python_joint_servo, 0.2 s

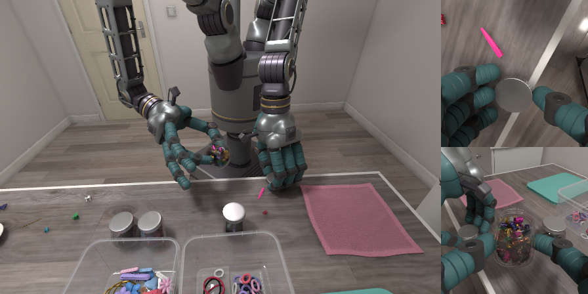R joints 71 34 -16 126 -92 -76 87, 400 -608 151, 93 15 -34, 19 -98 7, 48, tips 0 -40 231, 37 124 232, 0 36 234, -37 125 232. L joints -48 75 4 78 -34 39 55, 530 -450 22, 14 -6 -99, -92 37 -16, 54, tips 0 41 231, 37 -33 233, 0 -41 235, -37 -39 234. Torso joints 54. Camera 788 -952 539, -58 57 -58, 72 69 -5
right.servo_j([1.244, 0.586, -0.274, 2.194, -1.597, -1.334, 1.520])
right.gripper.move(0.048)
right.move_thumb(0.000, -0.040, 0.231)
right.move_index(0.037, 0.124, 0.232)
right.move_middle(0.000, 0.036, 0.234)
right.move_ring(-0.037, 0.125, 0.232)
left.servo_j([-0.846, 1.316, 0.069, 1.359, -0.598, 0.680, 0.965])
left.gripper.move(0.054)
left.move_thumb(0.000, 0.041, 0.231)
left.move_index(0.037, -0.033, 0.233)
left.move_middle(0.000, -0.041, 0.235)
left.move_ring(-0.037, -0.039, 0.234)
torso.move(0.054)

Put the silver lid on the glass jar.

right.gripper.move(0.033)
right.move_thumb(0.000, -0.015, 0.223)
right.move_middle(0.000, -0.004, 0.218)
left.servo_j([-0.842, 1.317, 0.074, 1.355, -0.594, 0.686, 0.960])
left.gripper.move(0.039)
left.move_thumb(0.000, 0.035, 0.230)
left.move_index(0.037, -0.032, 0.233)
left.move_middle(0.000, -0.033, 0.234)
left.move_ring(-0.037, -0.037, 0.234)
